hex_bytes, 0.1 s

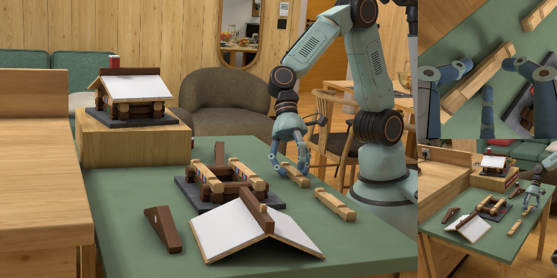R 246 397 1286, 14 80 -58, -76 -30 -58, 46, tips 0 -31 147, 27 16 147, -27 16 146. Base. Camera 426, 1 25 97, 100 -6 0

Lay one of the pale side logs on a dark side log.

800800800800800800AC9800800800800800800800800800800800800
